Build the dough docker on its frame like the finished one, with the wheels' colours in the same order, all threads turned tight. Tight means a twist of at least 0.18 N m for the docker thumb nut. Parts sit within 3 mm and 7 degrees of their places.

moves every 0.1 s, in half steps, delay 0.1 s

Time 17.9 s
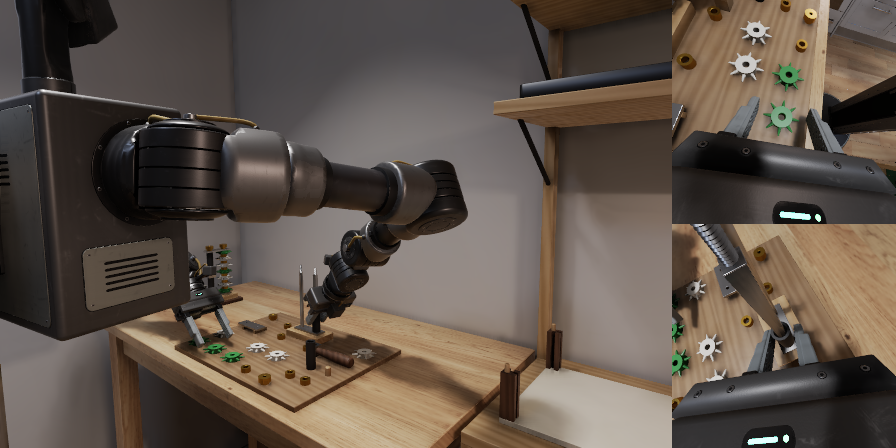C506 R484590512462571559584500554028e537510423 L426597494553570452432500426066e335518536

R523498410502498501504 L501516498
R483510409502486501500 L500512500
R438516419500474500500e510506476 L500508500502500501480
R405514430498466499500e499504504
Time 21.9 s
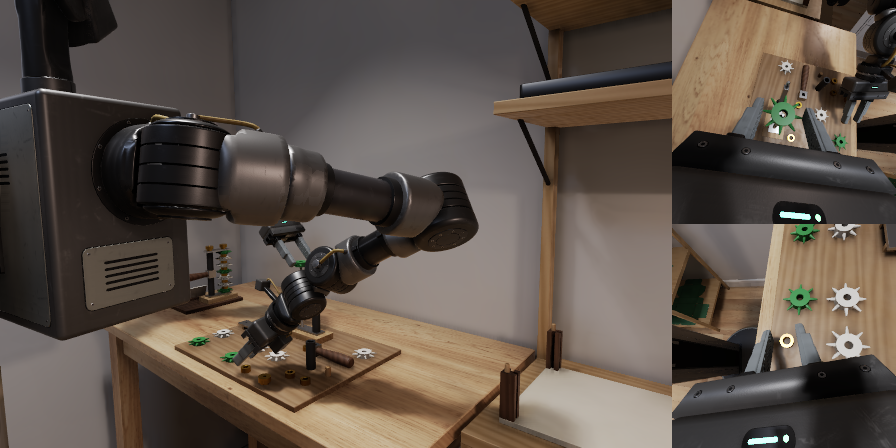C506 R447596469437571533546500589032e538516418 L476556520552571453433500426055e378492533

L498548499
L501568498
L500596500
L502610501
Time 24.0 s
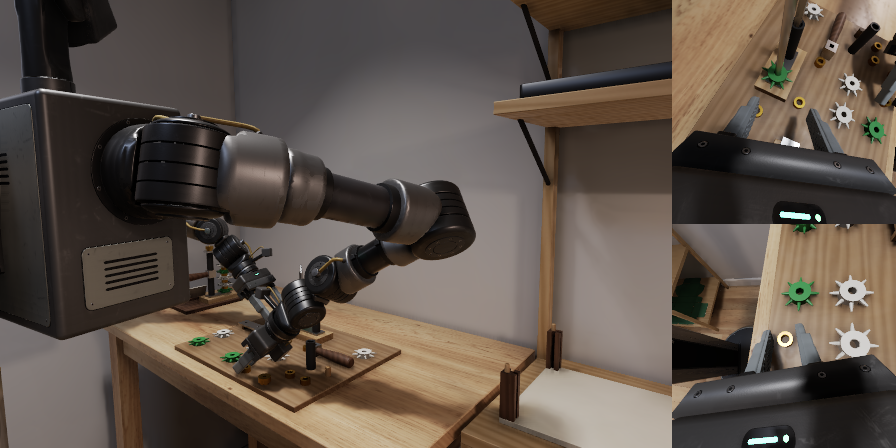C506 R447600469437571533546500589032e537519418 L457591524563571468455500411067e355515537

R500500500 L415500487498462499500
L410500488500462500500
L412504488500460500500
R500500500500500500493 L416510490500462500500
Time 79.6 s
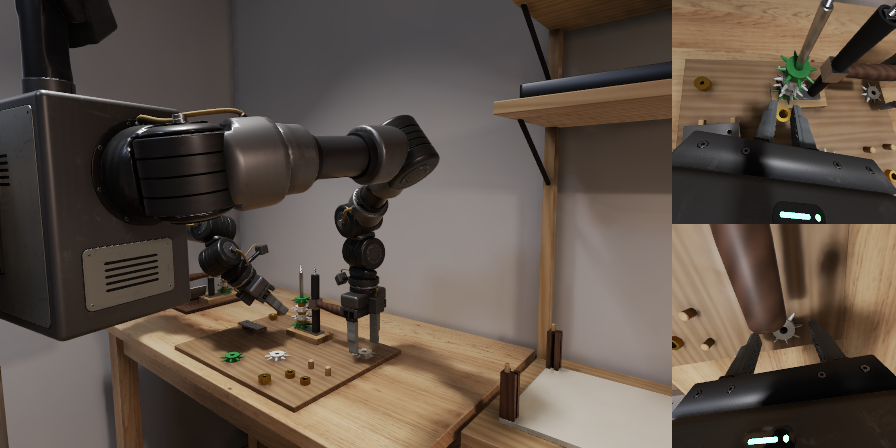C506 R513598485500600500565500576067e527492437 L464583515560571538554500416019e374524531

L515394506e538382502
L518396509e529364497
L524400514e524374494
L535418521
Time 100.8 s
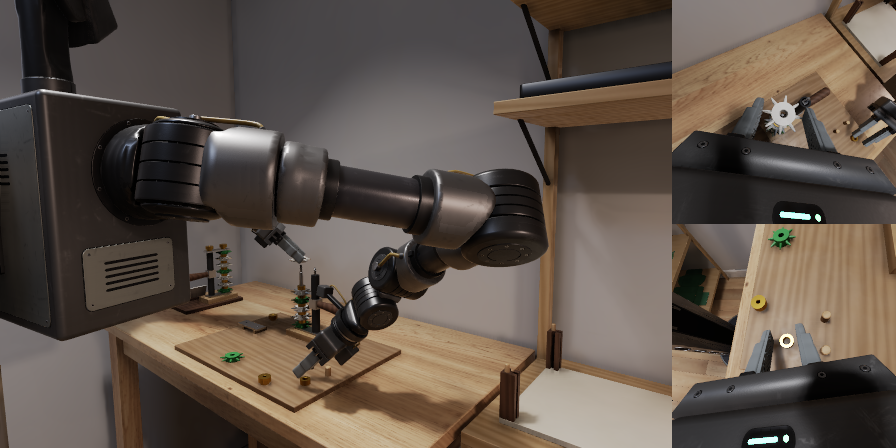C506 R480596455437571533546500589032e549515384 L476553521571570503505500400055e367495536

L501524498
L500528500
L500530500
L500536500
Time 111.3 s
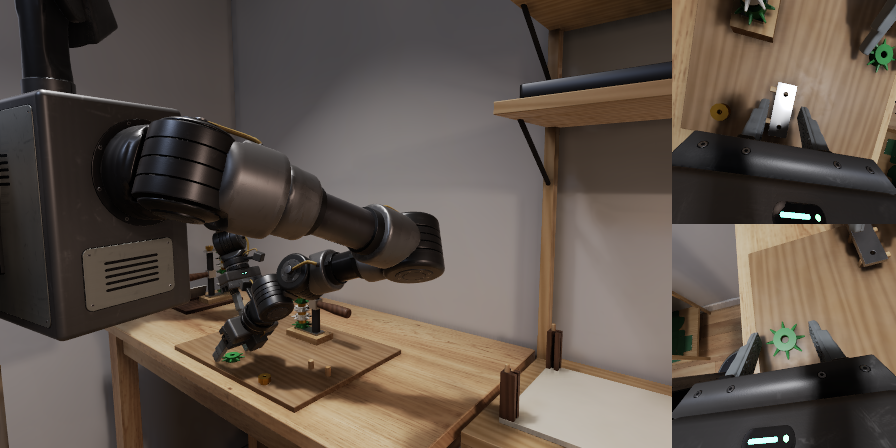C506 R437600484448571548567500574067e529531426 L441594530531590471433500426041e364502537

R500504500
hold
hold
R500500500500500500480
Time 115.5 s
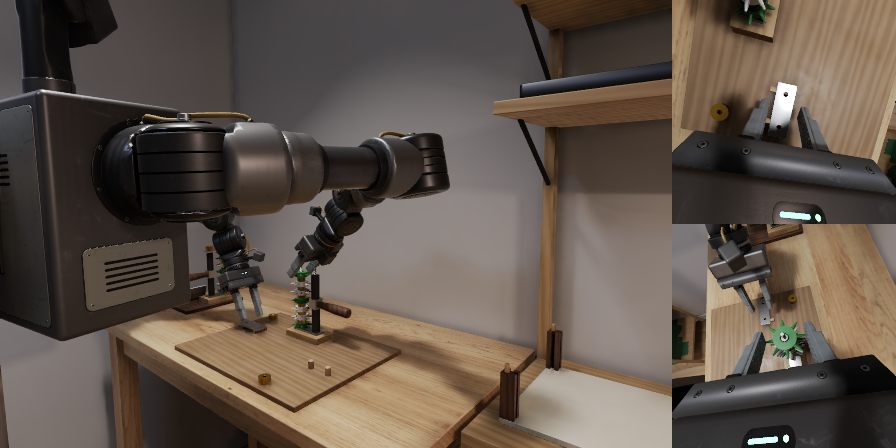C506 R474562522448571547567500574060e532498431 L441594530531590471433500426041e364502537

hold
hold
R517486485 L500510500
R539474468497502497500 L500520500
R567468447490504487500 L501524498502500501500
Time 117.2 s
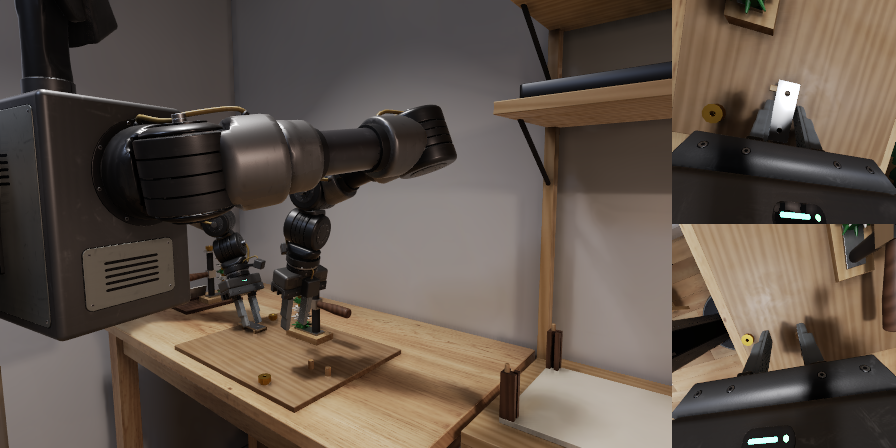C506 R473581471485597517573499568036e531488431 L441599530531591472433500426029e365505536

R448562425480502481500 L507452492
R459558442484502485500e427534568 L516424483500502500500
R474546464489502489500 L523408475
R490528483 L530400469
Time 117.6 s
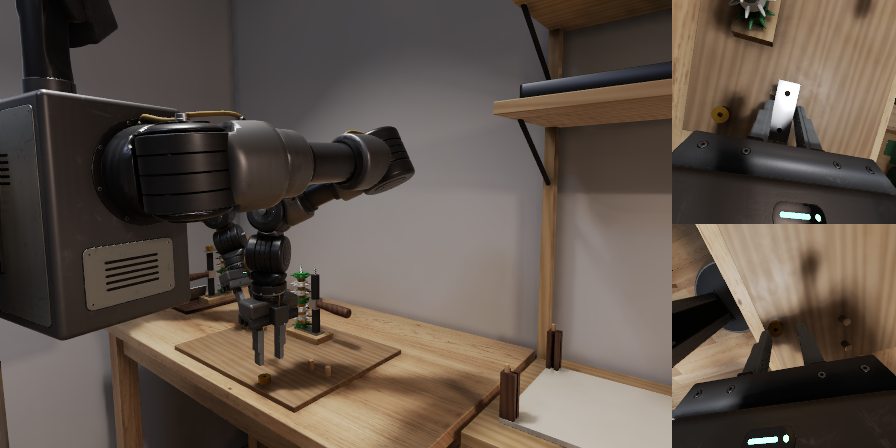C506 R462594457498600503574500567036e517495447 L442591528531591472433500426029e365500537

R499512493 L534402469500502500500
L539402468
R500500500 L543404468500502500500
L551410469
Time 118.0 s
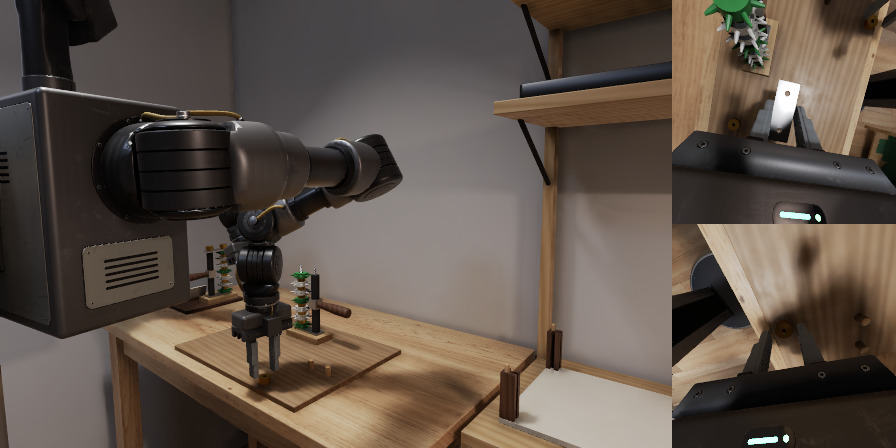C506 R461598454500600500575500567036e513498450 L448572522531591472432500426029e367488536

L561416473500502500500
L575430479
L588444486500502500500
L595466493
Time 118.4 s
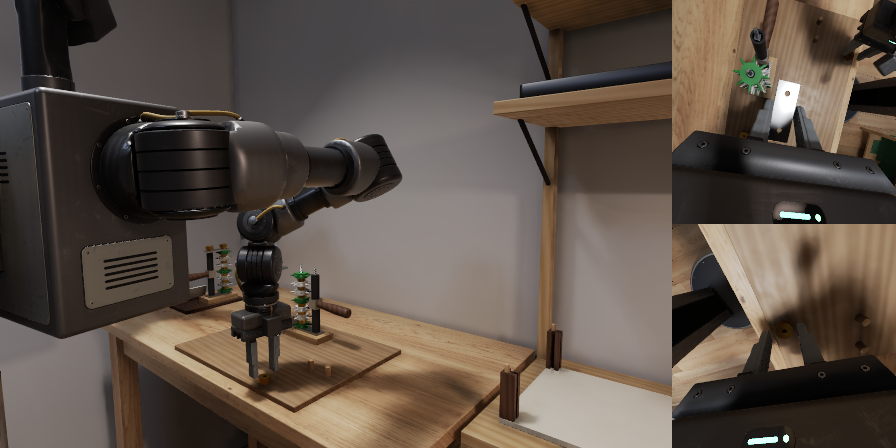C506 R461598455500600500575500567036e513498450 L460555517531591471431500427029e377478531

L595484499
L571506501
L543520500501500498500
L518520499
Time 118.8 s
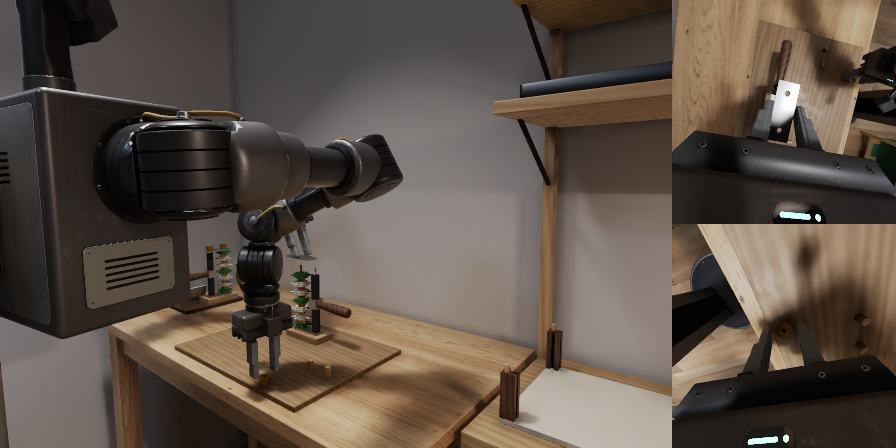C506 R461598454500600500575500567036e513498450 L478551516530591471431500428029e395476522

L506510500
L502502501
hold
hold
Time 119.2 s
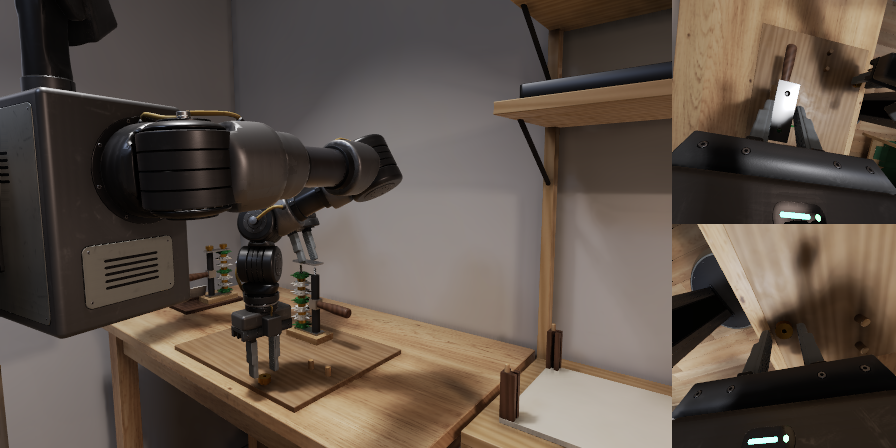C506 R461598455500600500575500567036e513498450 L480554516531591471431500428029e398479521

hold
hold
hold
hold
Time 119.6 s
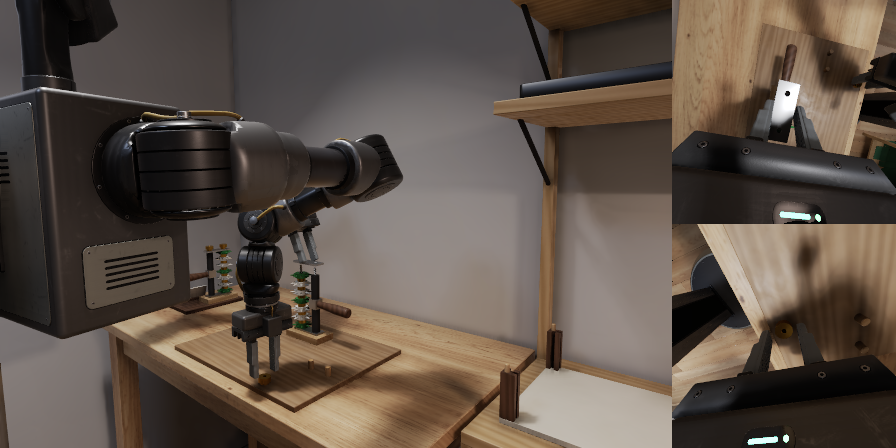C506 R461598455500600500575500567036e513498450 L481554516531591471431500428029e398479521

L498500499
L498504499
L498510499500498500500
L498512499
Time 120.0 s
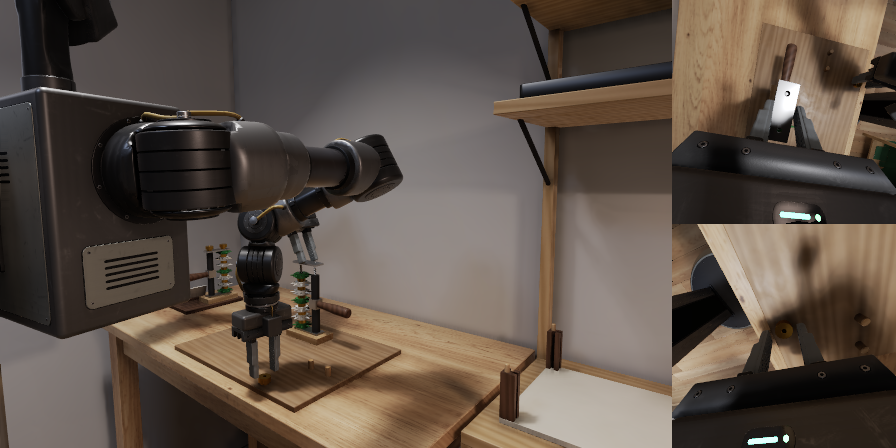C506 R461598454500600500575500567036e513498450 L480554516531591471431500428029e397479521

L498512499
L499510497
L501512498
L500512500
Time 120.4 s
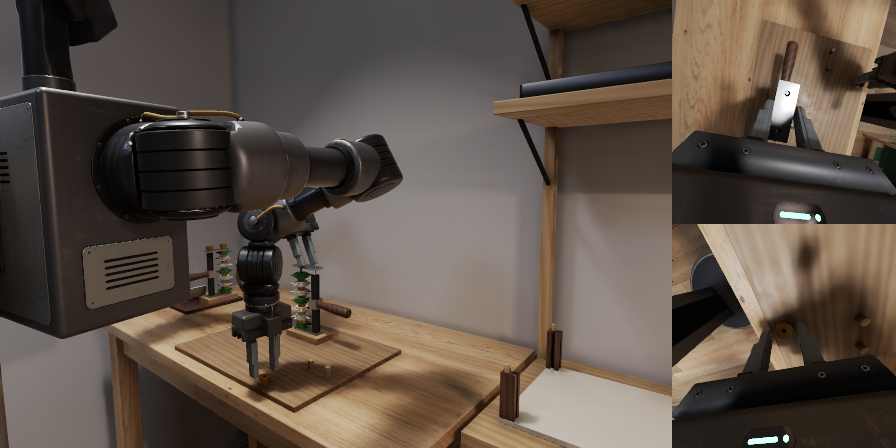C506 R461598455500600500575500567036e513498450 L480557515531591471432500427029e397480521

L500512500
L500510500
L500508500
L500506500
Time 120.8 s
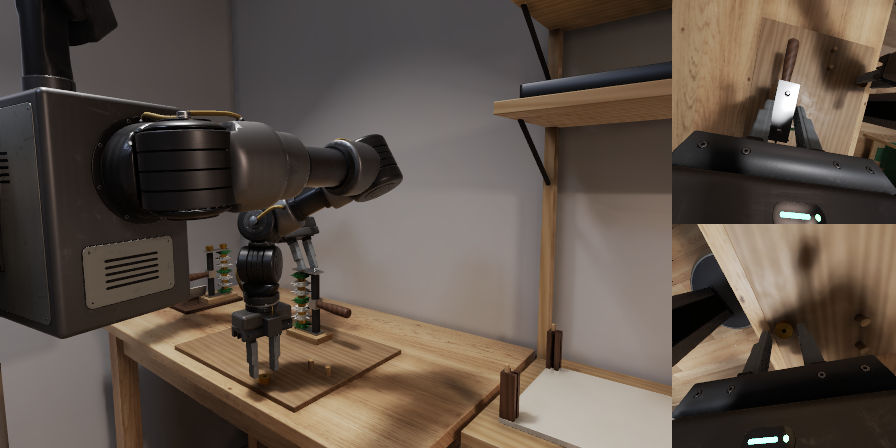C506 R461598455500600500575500567036e513498450 L480559516531591471432500427029e398482522

L500504500500500500510
L498502499500500500508
hold
hold
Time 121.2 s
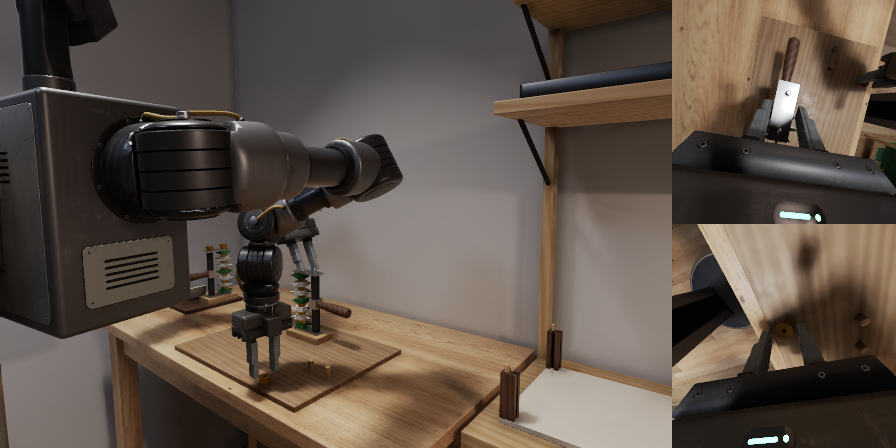C506 R461598455500600500575500567036e513498450 L480560516531591471431500427037e398483522

hold
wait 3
L490476509
L478454523501498503500
L456456549506494507500
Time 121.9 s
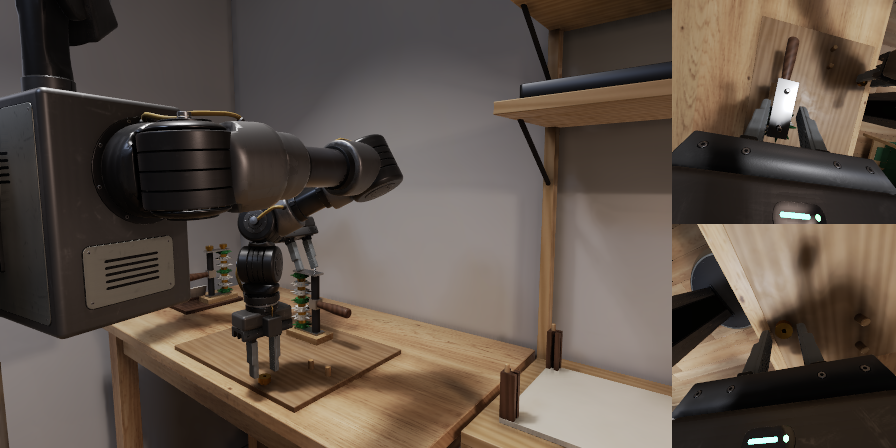C506 R461598455500600500575500567036e513498450 L479557517531591471432500427037e397482522

L439484570512488513500
L433524581514486519500
L436558580514484519500
L442582574514486519500
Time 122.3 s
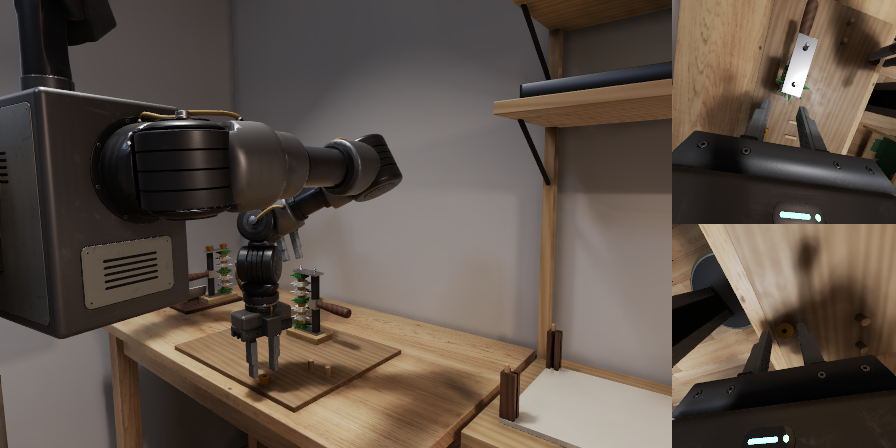C506 R461597454500600500575500567036e513498450 L468556530524595481437500422037e392476523

L445594568513486520500
L453598559513486520500
L458602552513484520500
L462606545514486519500
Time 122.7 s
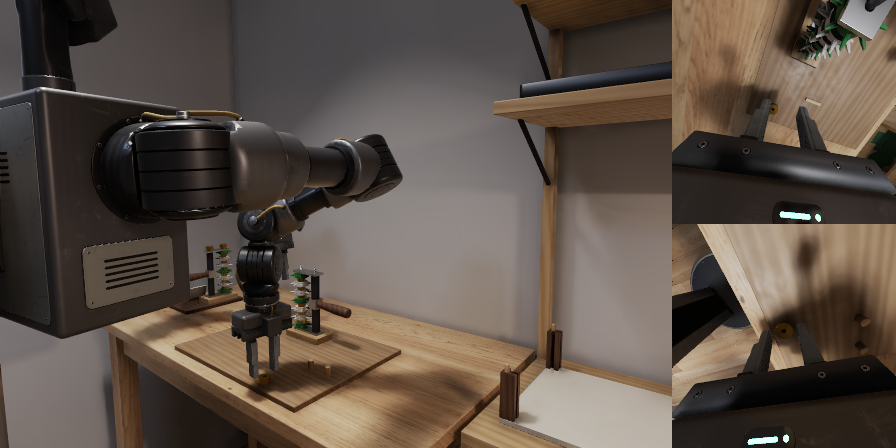C506 R461598455500600500575500567036e513498450 L457575544513599491446499416037e394484524

L468606537512486518500
L479590526509490515500
L488566514506492511500
L496534505
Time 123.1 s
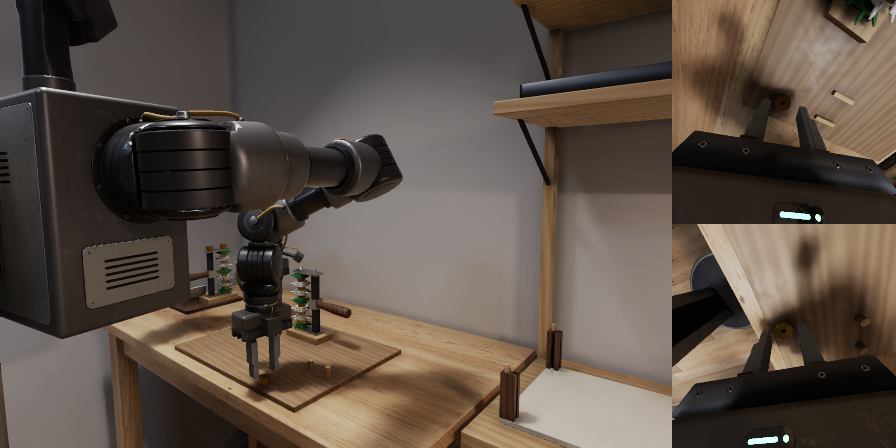C506 R461598455500600500575500567036e513498450 L452595550502600498453499412037e401498521

L498514499
hold
hold
hold
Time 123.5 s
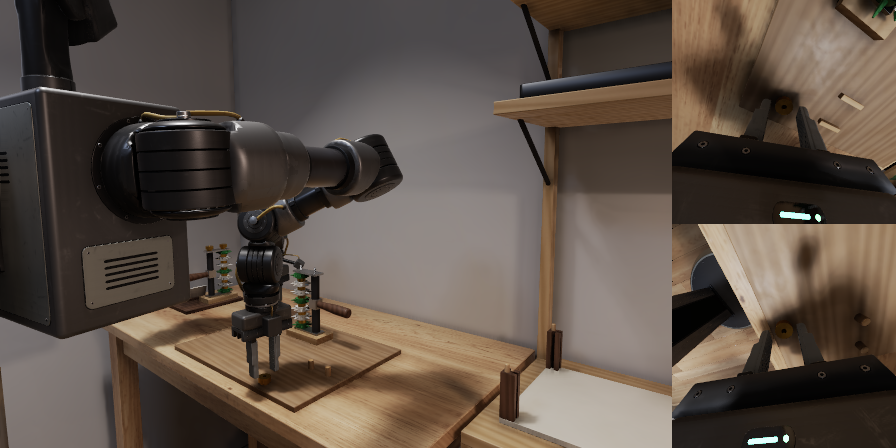C506 R461598454500600500575500567036e513498450 L451598551500600500454500411037e403502520

hold
L500508500
L498516499
L497520497
L498518499
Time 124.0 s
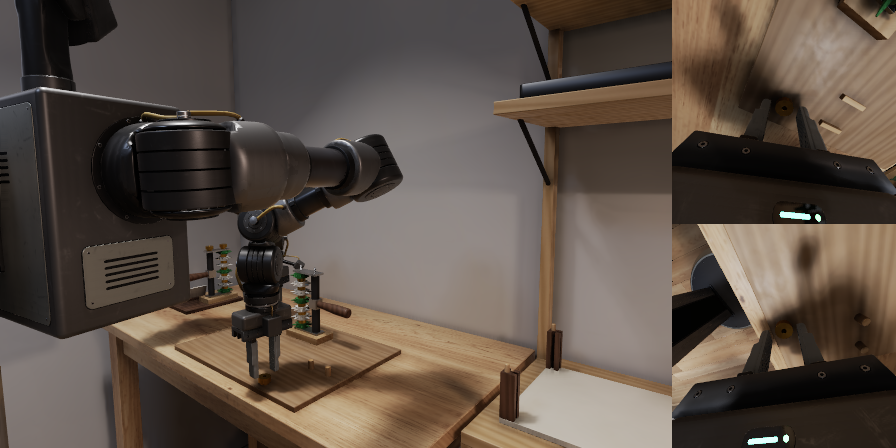C506 R461598454500600500575500567036e513498450 L451599551500600500454500411037e403503519

L500514500
L502508501
hold
hold
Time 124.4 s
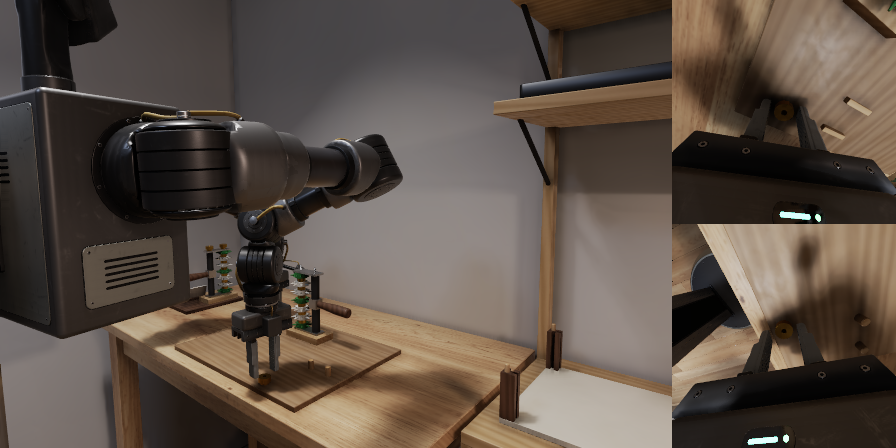C506 R461598455500600500575500567036e513498450 L451602551500600500454500411037e403505519

hold
L498500499502502501479
hold
L500500500500500500500
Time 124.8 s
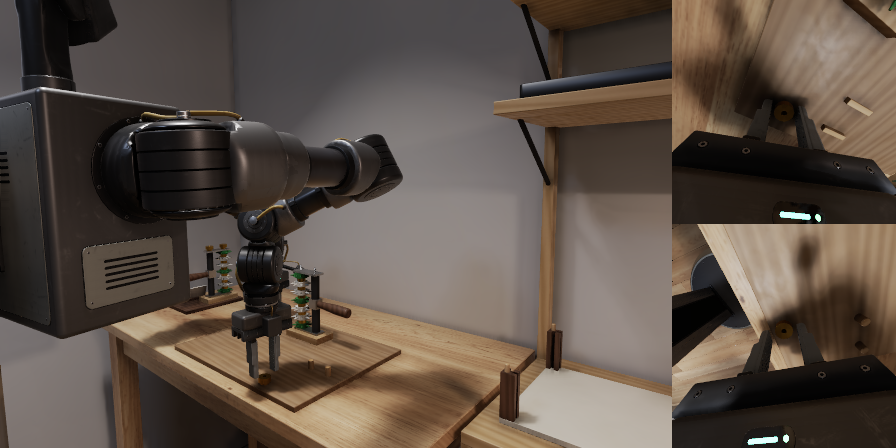C506 R461598455500600500575500567036e513498450 L451602551500600500453500412026e404505519

hold
L501486498500498500500
L502460494500496500500
L507430488500488500500e487454510
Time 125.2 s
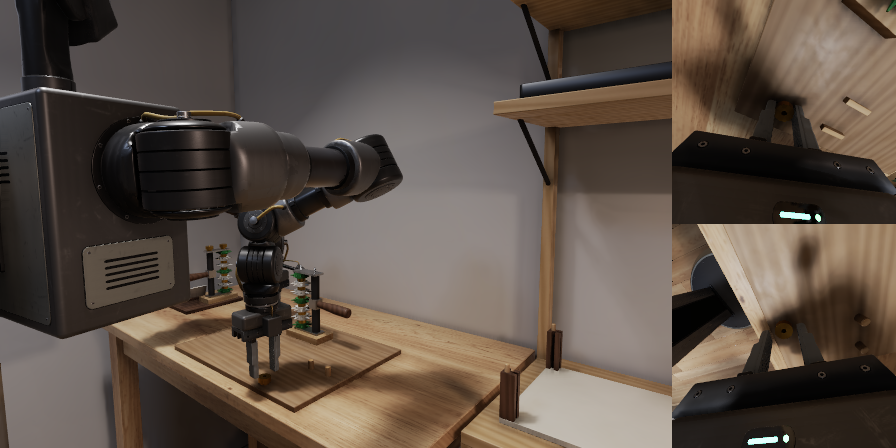C506 R461598455500600500575500567036e513498450 L451601550500600500454500411024e403505519

L513406479500480500500e489440506
L518394471500474500500e493434501
L524388467500474500500
L527396459499474502500
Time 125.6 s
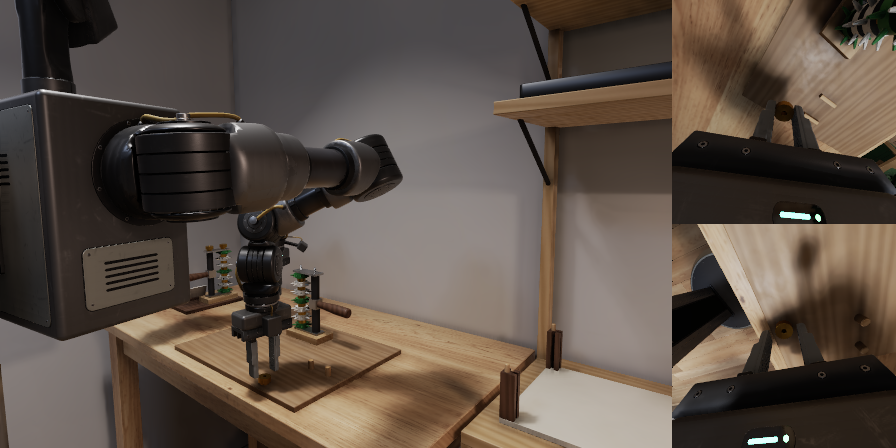C506 R461598455500600500575500567036e513498450 L454582546500600501467501406024e401493521

L532398453497474501500
L537404446498472499500e521428470
L541408441500472500500e522424461
L544418434500472500500e532430453
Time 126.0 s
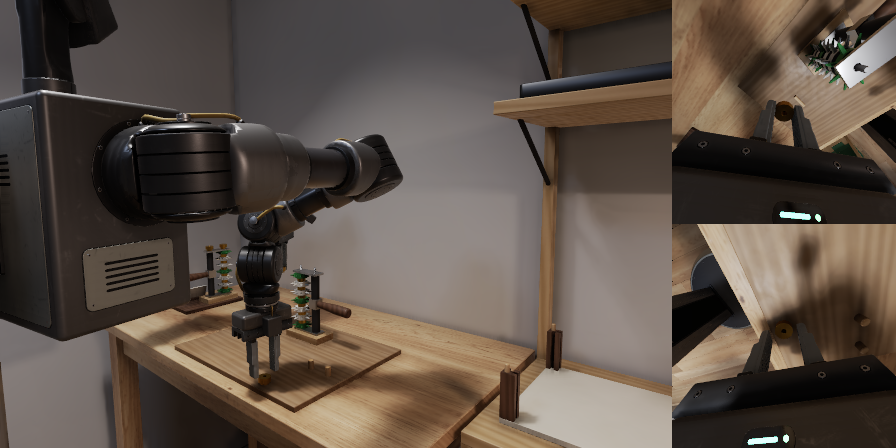C506 R461598455500600500575500567036e513498450 L461562537500600500485500401024e403480517

L550436425500474500500e535450450
L547462433500478500500
L533500451500486500500
L519518473498492499500
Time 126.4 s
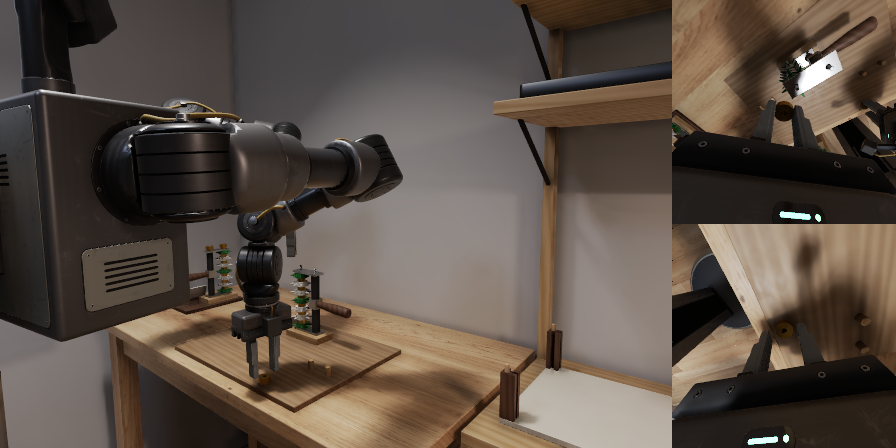C506 R461598454500600500575500567036e513498450 L470551523500600501502501400024e410469508

L508518490
L503508497
L499502497500500500500
hold
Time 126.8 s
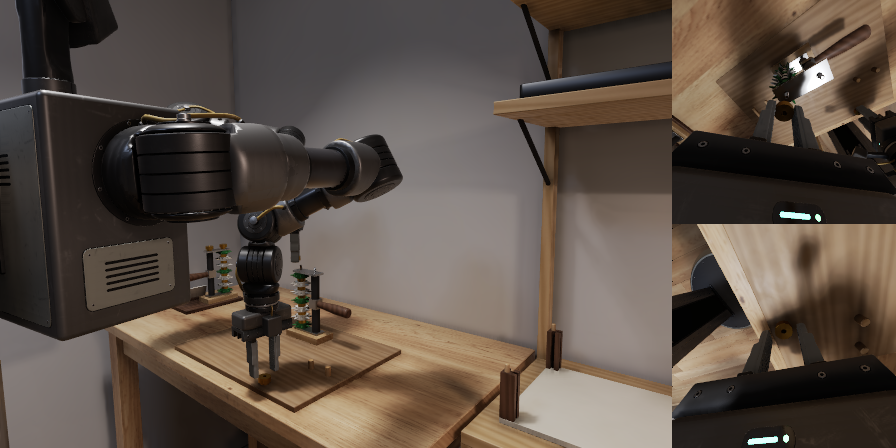C506 R461598455500600500575500567036e513498450 L471554521500600500504500400024e412472506

L501498498
hold
hold
hold
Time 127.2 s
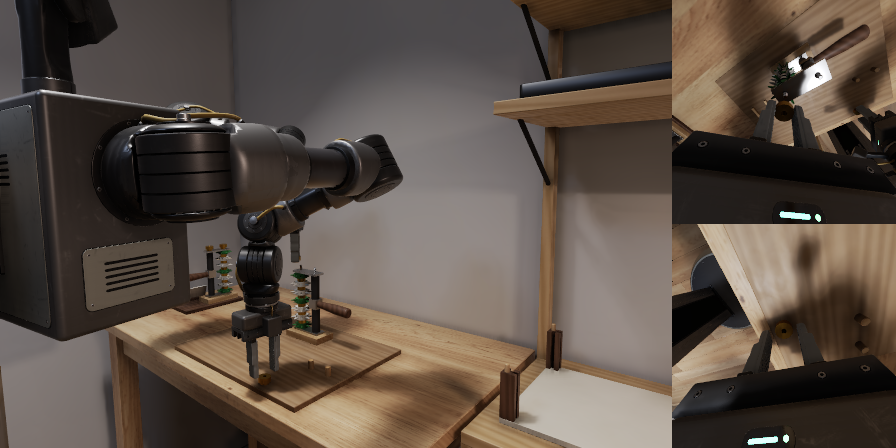C506 R461598455500600500575500567036e513498450 L472554520500600500504500400024e412472506

hold
L502500501
L506502500
L508504501
L510504502
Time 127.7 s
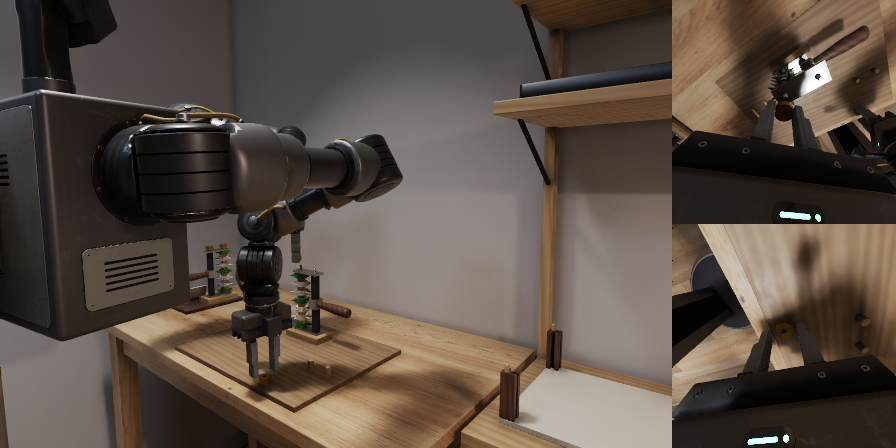C506 R461598454500600500575500567036e513498450 L472554521500600500504500400024e412472506

L510502502
L511502500
L509504499
L504508500
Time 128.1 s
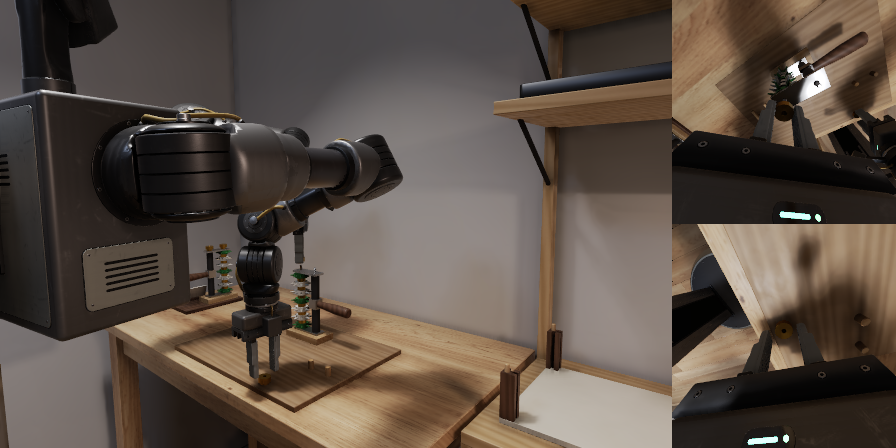C506 R461598454500600500575500567036e513498450 L474555521500600500504500400024e415473504

L502512501
L500512500
L498512499
L498510499
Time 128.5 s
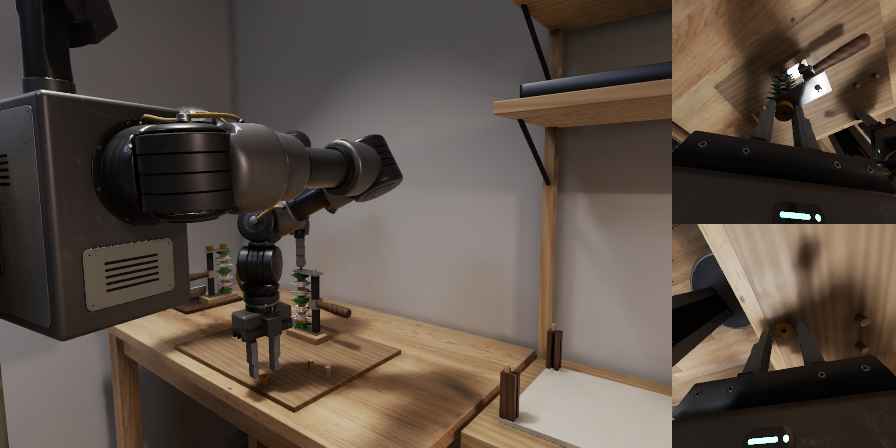C506 R461598455500600500575500567036e513498450 L475557521500600500504500400024e416475503

L500510500
L500510500
L500510500
L500500500
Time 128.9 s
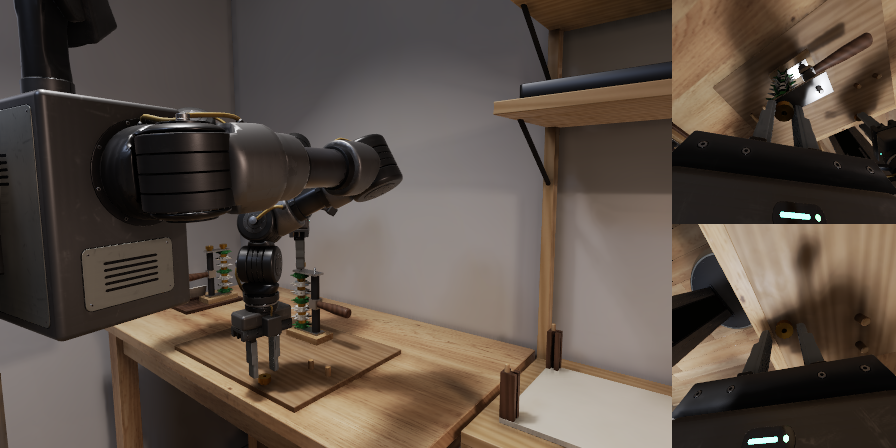C506 R461597454500600501575500567036e513498450 L475558521500600500504500400024e416476504

hold
hold
hold
hold
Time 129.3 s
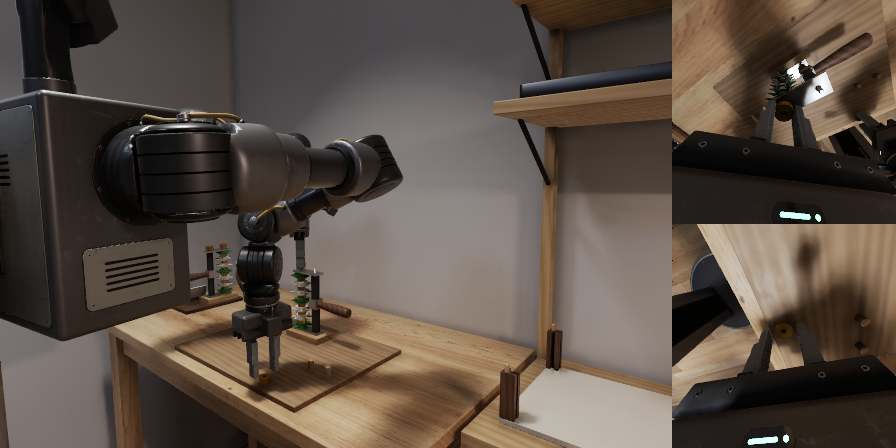C506 R461598455500600500575500567036e513498450 L475558521500600500504500400024e416476504

hold
L500500500500544500508
L500500500500586500500
L500500500500612500500
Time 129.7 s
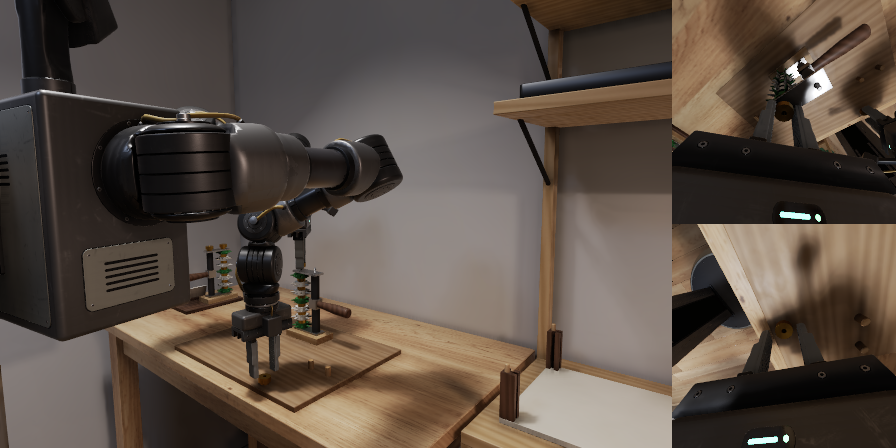C506 R461598455500600500575500567036e513498450 L475558521500600500486500401024e416475504

L500500500500614500500
L500500500500614500500e502492494
L502500501500614500500
L502500501500612500500
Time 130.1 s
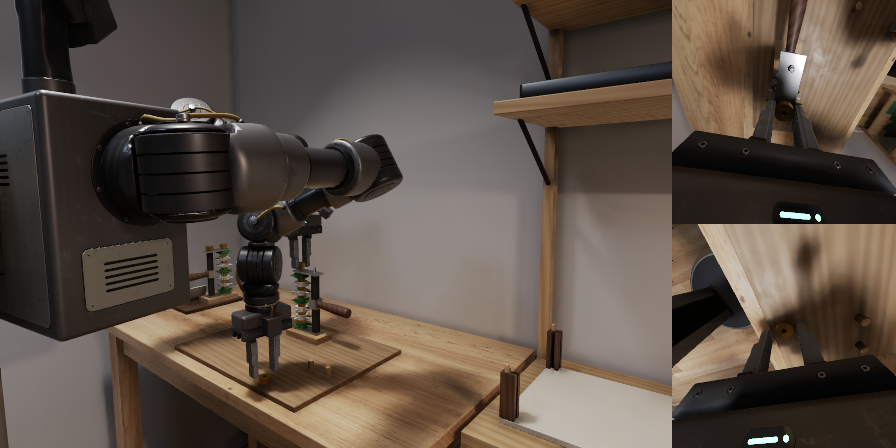C506 R461598454500600500575500567036e513498450 L475559521500600500421500439024e415471502

L500500500500600500510
L501500498500522500506
L500500500500436500500e499522513
L500502500500382500500
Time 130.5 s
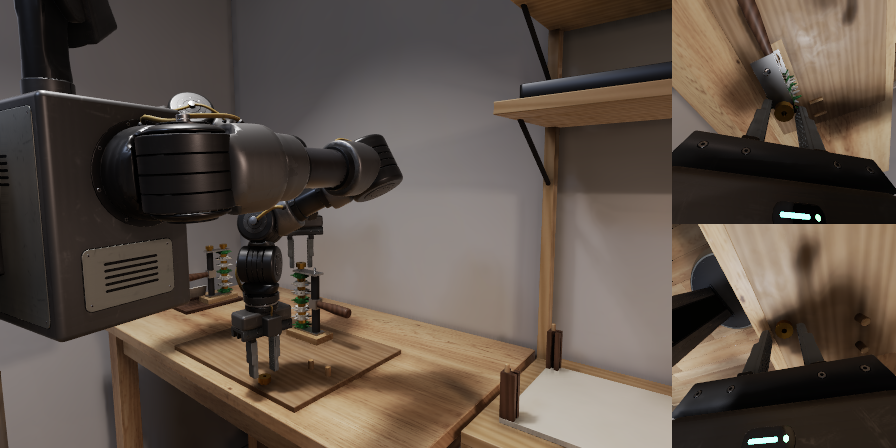C506 R461598454500600500575500567036e513498450 L475558521500600500403500475034e416469500

L499502502500370500500
L500500500502368501500
L498498499502368501500
L499500497500370500500e504510501
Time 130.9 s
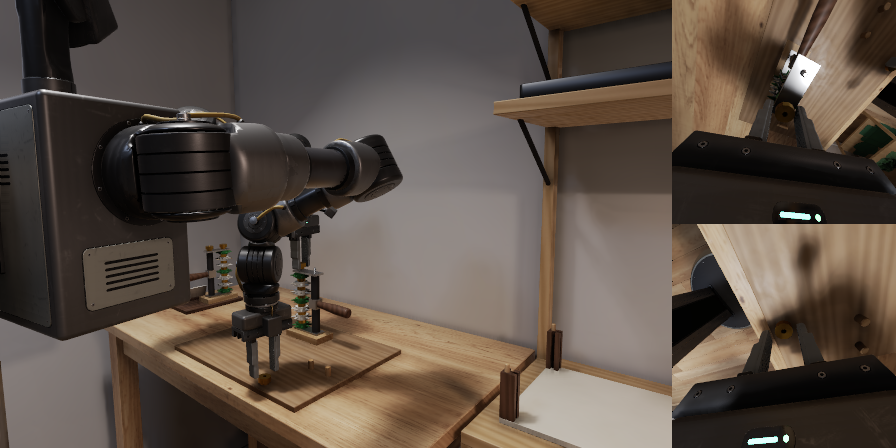C506 R461598455500600500575500567036e513498450 L475559521500600500458500409030e416475503

L500500500500370500500e501498498
L500500500500370500500e501498498
L500498500500370500500e503502499
L500500500500370500500e500500500
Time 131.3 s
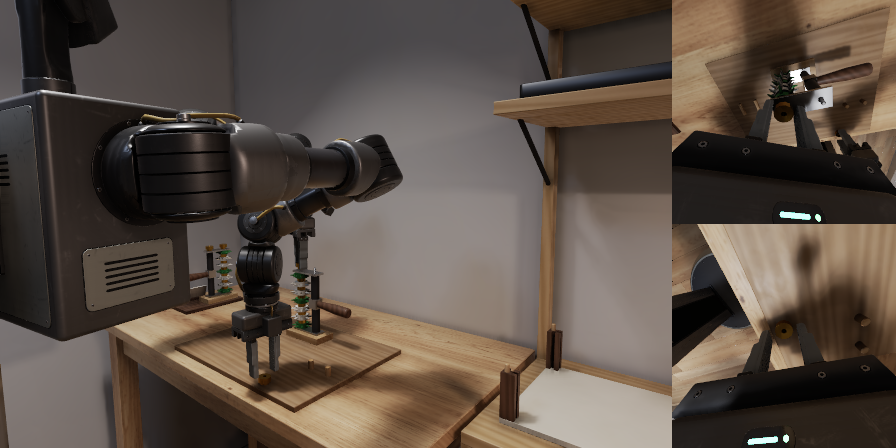C506 R461598454500600500575500567036e513498450 L475559521500600500544500410030e416476503

L500500500500370500500e500500500
L501500498500370500500e500500500
L500500500500368500500e500502500
L500500500500370500500e500500500
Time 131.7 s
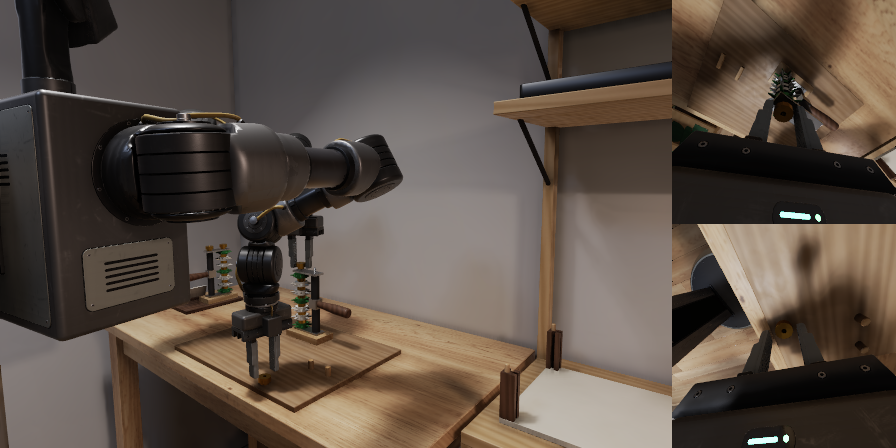C506 R461598454500600500575500567036e513498450 L475559521500600500598500478030e416477504

L500500500500370500500e503500499
L500498500500370500500e500498500
L498500499500370500500e503500499
L498500499500370500500e500498500
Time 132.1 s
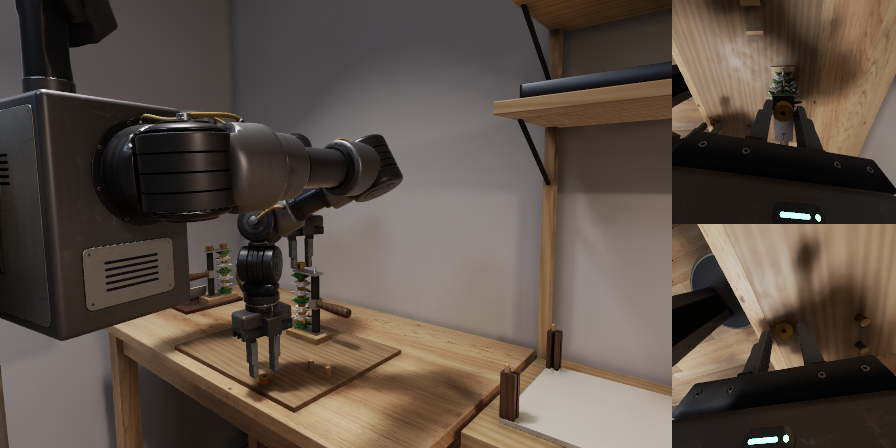C506 R461598455500600500575500567036e513498450 L475559521500600500578500563030e416477504

L498500499500370500500e503500499
L500500500500370500500e500500500
L500500500500370500500e503502499
L500500500500370500500e501498498
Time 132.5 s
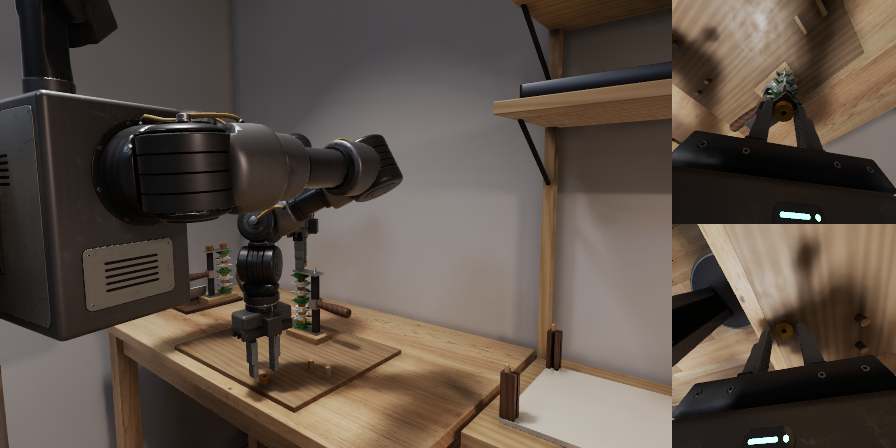C506 R461598455500600500575500567036e513498450 L475559521500600500500500600030e416477504

L501500498500368500500
L500498500500370500500e502506501
L498500499500378500500
L497498501500420500500
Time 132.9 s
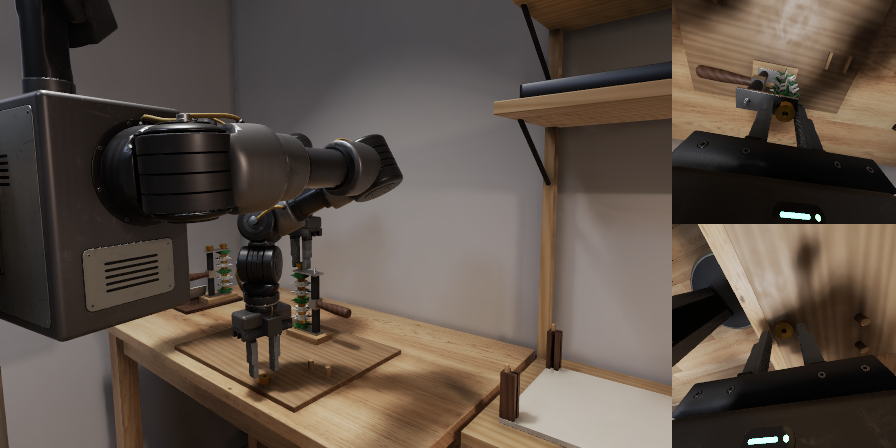C506 R461597455500600500575500567036e513498450 L475559521500600500422500563030e416478504

L498500499500466500500
L500500500500494500500
hold
hold
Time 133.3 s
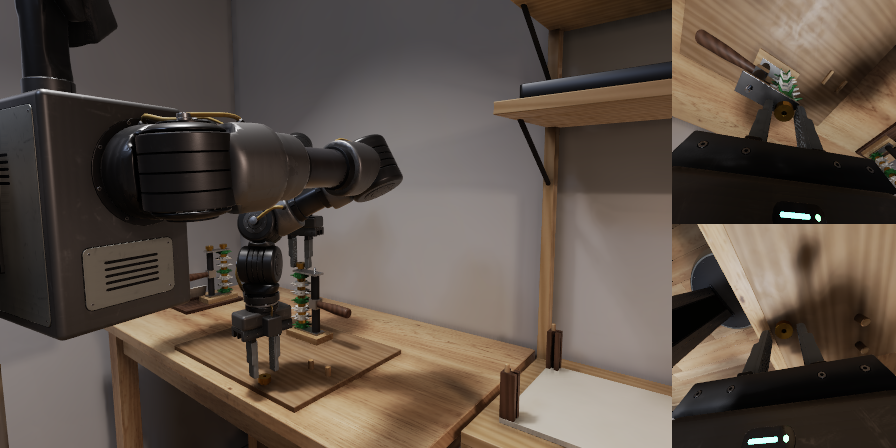C506 R461598455500600500575500567036e513498450 L475559521500600500409500541030e417479504

hold
L500500500500548500492
L500500500500598500500e496474494
L500498500500626500500
L499498497500628500500
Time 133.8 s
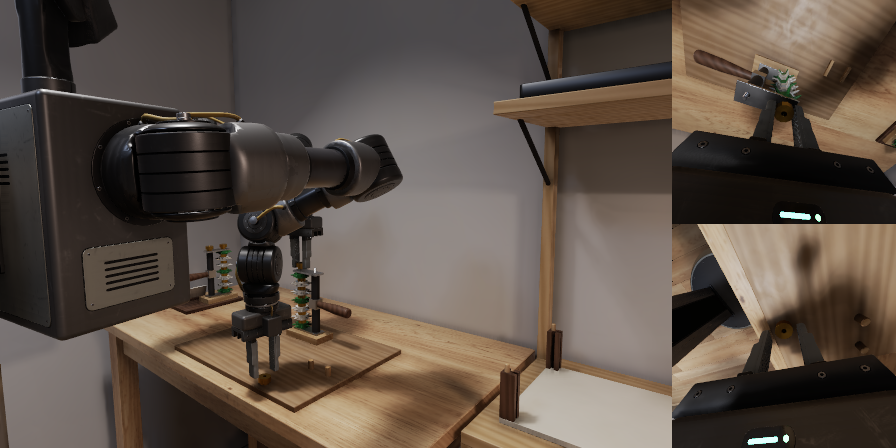C506 R461598455500600500575500567036e513498450 L475559521500600500426500567024e416477504

L500498500500628500500
L500498500500628500500e498482495
L500498500500628500500e501494496
L500498500500628500500e501498498
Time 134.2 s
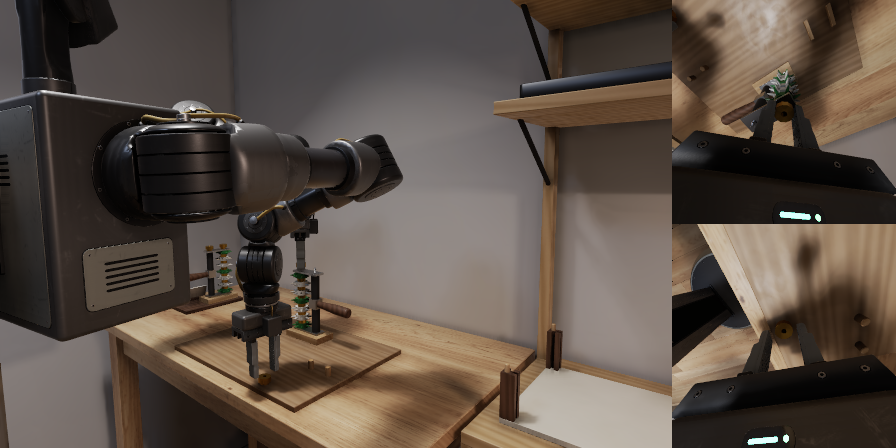C506 R461598455500600500575500567036e513498450 L475559521500600500505500600024e416472502

L500498500500628500500e497500501
L500498500500628500500e497498501
L500498500500628500500e497500501
L500498500500628500500e498498499
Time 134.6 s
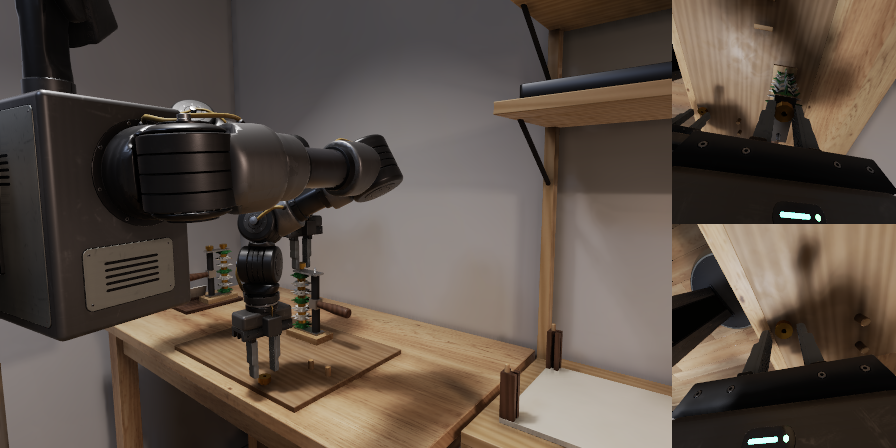C506 R461598455500600500575500567036e513498450 L475559521500600500580500560024e416472502

L500498500500628500500e498498499
L500498500500630500500e497498501
L500498500500628500500e497498501
L500498500500628500500e497500501
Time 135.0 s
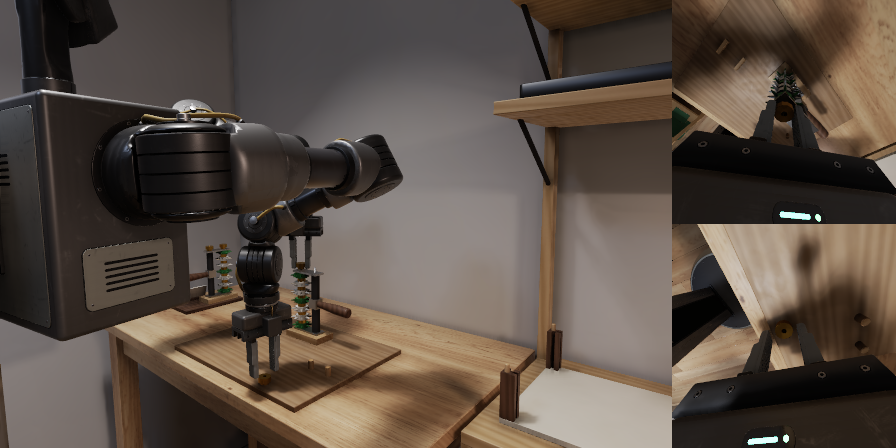C506 R461598454500600500575500567036e513498450 L475559521499600500597501477024e416472502

L500498500500628500500e498498499
L500498500500630500500e497498501
L500498500500628500500e497498501
L500500500500628500500e497498501
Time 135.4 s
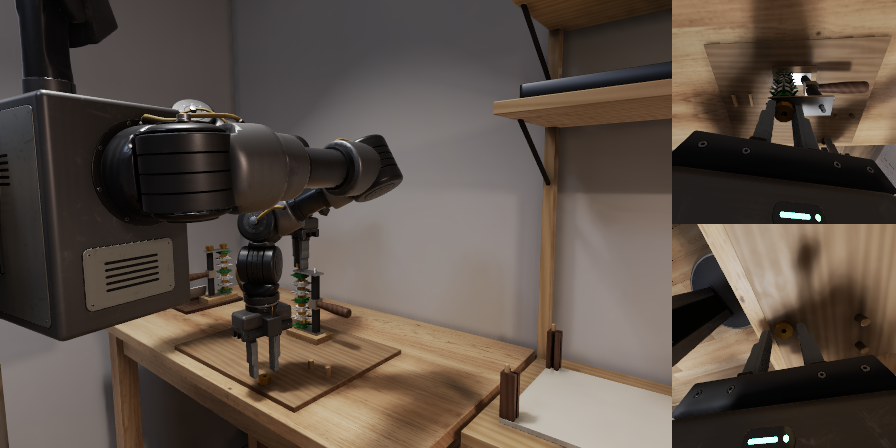C506 R461598455500600500575500567036e513498450 L475559521499600500544500410024e416472502

L500500500500628500500e500500500
L500500500500628500500e500500500
L500500500500628500500e500500500
L500500500500628500500e500500500
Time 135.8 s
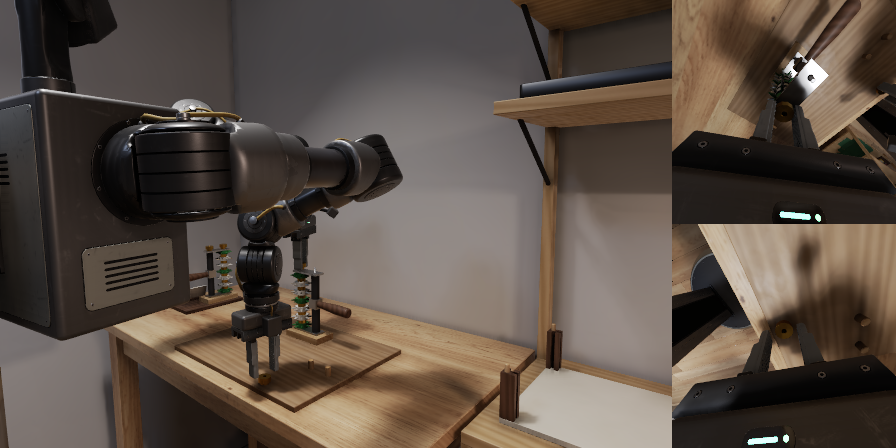C506 R461598454500600500575500567036e513498450 L475559521500600500459500409024e416472502

L501500498500630500500
L501500498500612500507
L501500498500530500500
L500498500500438500500
